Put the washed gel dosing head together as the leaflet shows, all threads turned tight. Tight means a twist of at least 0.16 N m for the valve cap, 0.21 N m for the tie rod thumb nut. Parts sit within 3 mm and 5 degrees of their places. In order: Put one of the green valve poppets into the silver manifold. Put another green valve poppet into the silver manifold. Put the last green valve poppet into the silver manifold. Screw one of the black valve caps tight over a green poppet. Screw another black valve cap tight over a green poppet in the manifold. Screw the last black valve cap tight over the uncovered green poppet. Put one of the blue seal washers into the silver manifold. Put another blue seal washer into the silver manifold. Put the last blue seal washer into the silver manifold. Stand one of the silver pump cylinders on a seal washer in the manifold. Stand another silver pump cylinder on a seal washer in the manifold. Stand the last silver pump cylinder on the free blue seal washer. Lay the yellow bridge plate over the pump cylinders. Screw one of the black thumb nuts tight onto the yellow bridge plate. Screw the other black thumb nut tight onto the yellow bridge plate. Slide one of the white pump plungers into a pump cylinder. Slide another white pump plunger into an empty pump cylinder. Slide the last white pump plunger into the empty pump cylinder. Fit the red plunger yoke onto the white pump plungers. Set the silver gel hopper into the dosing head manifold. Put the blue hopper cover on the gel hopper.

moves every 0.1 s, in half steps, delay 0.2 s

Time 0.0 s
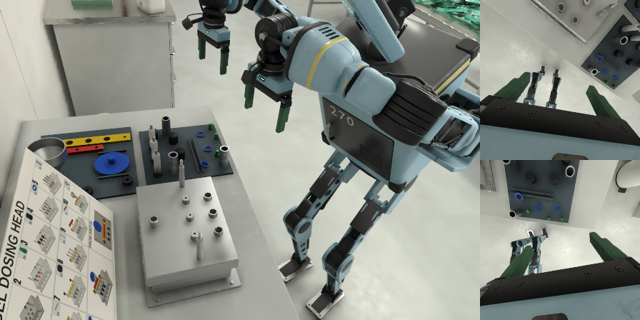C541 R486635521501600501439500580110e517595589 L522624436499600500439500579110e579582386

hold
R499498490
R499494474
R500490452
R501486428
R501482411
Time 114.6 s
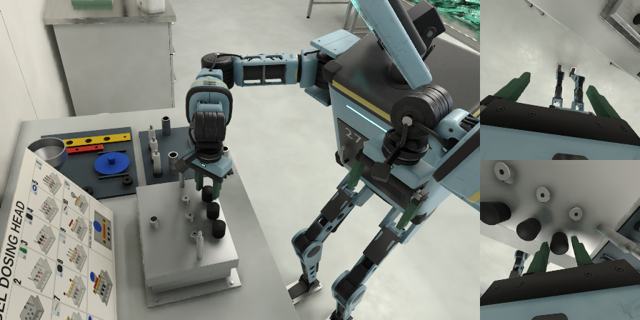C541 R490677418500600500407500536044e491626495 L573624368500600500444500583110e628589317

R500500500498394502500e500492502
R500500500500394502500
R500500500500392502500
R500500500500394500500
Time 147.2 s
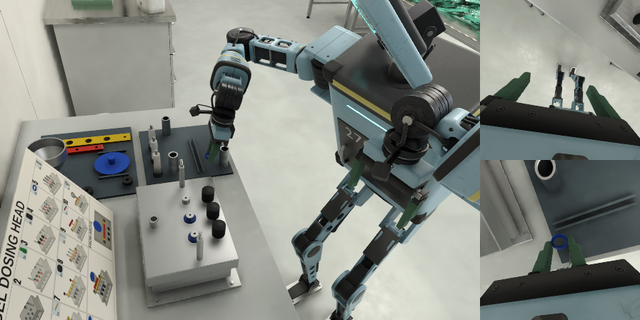C541 R493683463482598490476506597031e507628546 L573624368500600500444500583110e628589317

R564470411508470487500
R548472405508470487500
R525468400508470487500
R490468406507472489500
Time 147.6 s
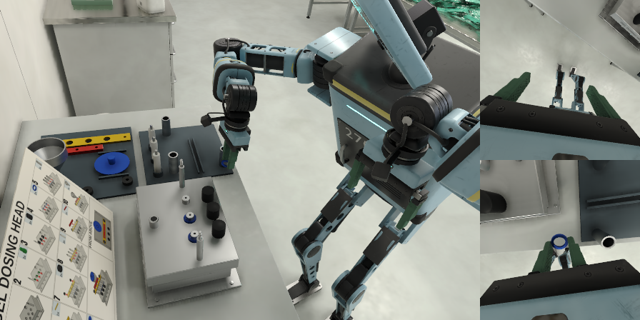C541 R506676445493600493456504590031e496629525 L573624368500600500444500583110e628589317

R456468416507472491500
R429472428509470491500
R413476440509470491500
R406488448509472491500e498478425
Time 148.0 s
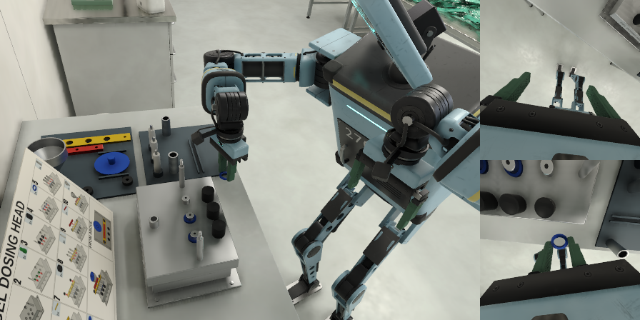C541 R498669426502600500438502578031e491628503 L573624368500600500443500583110e628589317

R407500452509472493500e502480424
R428522465508478497500e506494438
R450540478506486501500
R473542490
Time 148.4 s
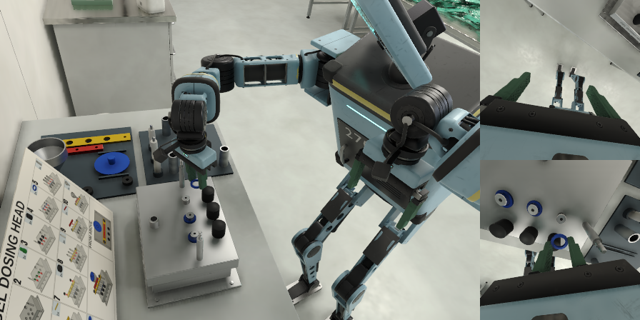C541 R480669416508599508424501565031e492625487 L573624367500600500443500583110e628589317

R490532499
R498518502
R500512502500500500500
hold
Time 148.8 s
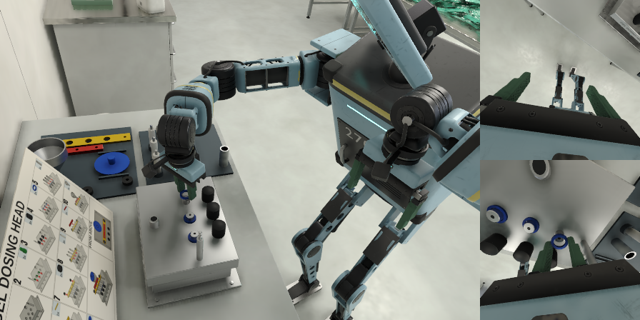C541 R477676415507599509422500563031e492627484 L573624368500600500444500583110e628589317

hold
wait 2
R500502498
R498504498
R500506498
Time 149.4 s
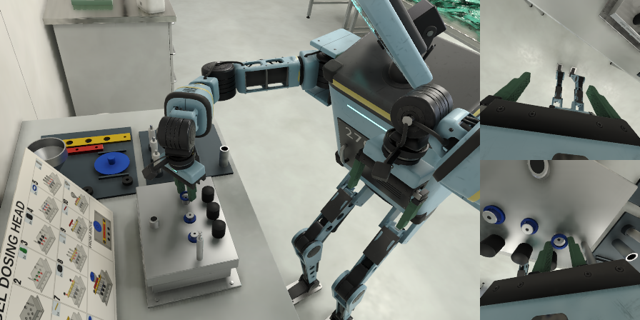C541 R477677415507599509422500563031e492628484 L573624368500600500443500583110e628589317

R500508500
R500510500
R500510500
R500510500
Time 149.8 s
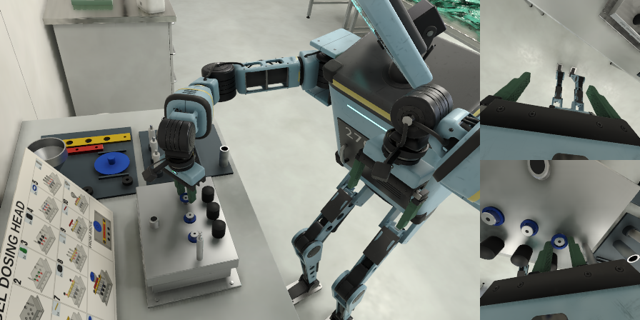C541 R477678414507599509422500563031e493628484 L573624368500600500443500583110e628589317

R500508500
R500508500
R500510500
R500510500
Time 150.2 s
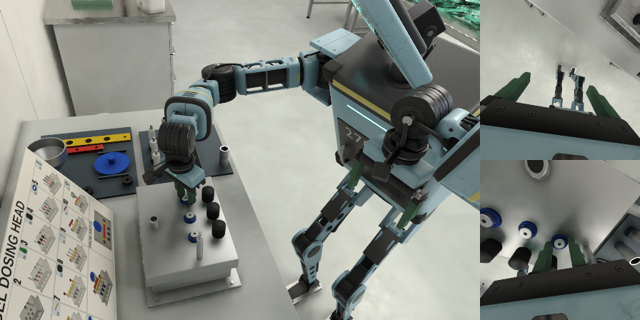C541 R477680414507599509422500563031e493629484 L573624367500600500443500583110e628589317

R500508500
R500506500
hold
hold
R500500500
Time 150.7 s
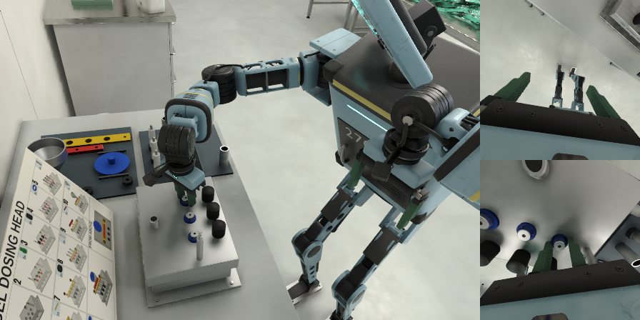C541 R477681414507599509422500563031e493630484 L573624368500600500444500583110e628589317

hold
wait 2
R500500500500500500511
hold
hold
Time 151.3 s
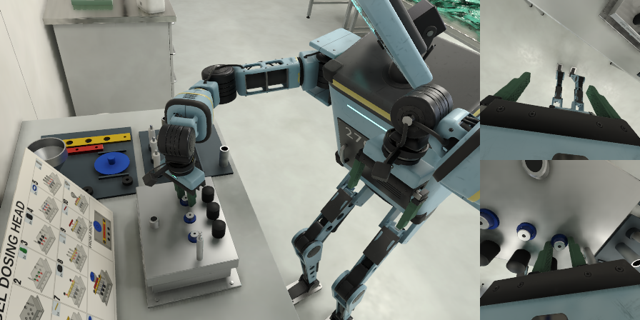C541 R477681414507599509422500563035e493630484 L573624368500600500443500583110e628589317

hold
hold
R502486500
R504466502
R525442511
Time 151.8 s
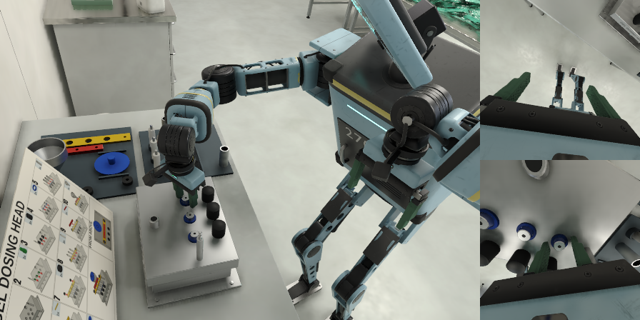C541 R477680414507599509422500563042e493630484 L573624367500600500443500583110e628589317

R550430521498500502500e492468533
R577442528e492462547
R594466536498500502500e494476550
R602488541498500502500e497496552
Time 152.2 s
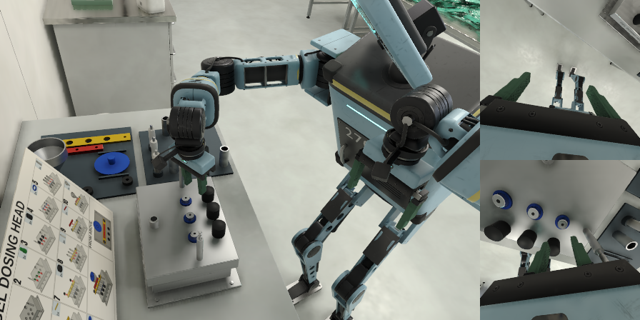C541 R486668418506600508422500563042e491623490 L573624368500600500443500583110e628589317

R603498547498500502500e498504548
R591502562498500502500e501504557
R576506580498500502500
R544504594496502501500
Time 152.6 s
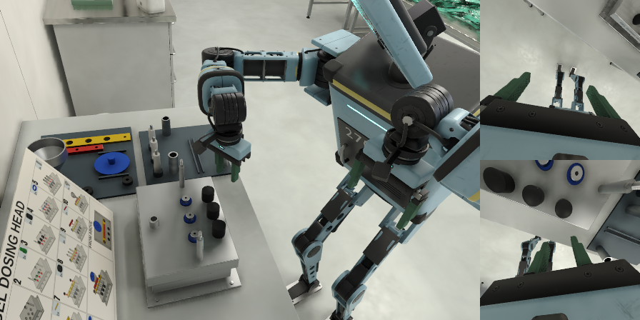C541 R507666429504600506422499563042e491623501 L573624367500600500443500583110e628589317

R515508607
R484506609498500502500
R464508608498500502500
R455514603498500502500
